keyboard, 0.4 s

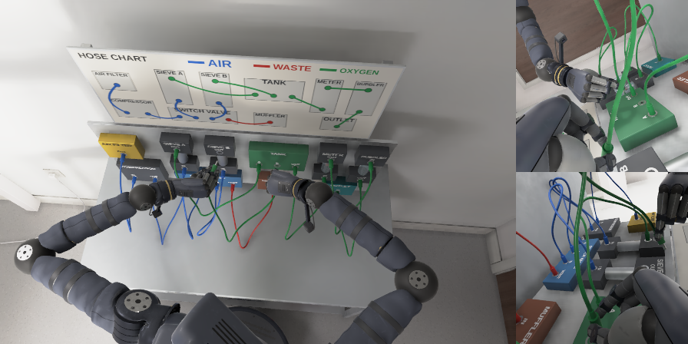R 59 1118 481, 3 79 61, -100 1 4, 0, tips 17 37 124, 16 60 126, 7 45 63, -10 43 56, -22 42 51. L -144 1050 487, 46 27 84, -88 0 48, 1, tips 15 -36 124, 17 -58 125, 7 -45 63, -10 -43 56, -22 -42 51. Base. Camera 1442, 0 91 42, 100 1 0

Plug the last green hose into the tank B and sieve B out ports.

R> a3 f26 w24 i2 q3 x1 L> x1
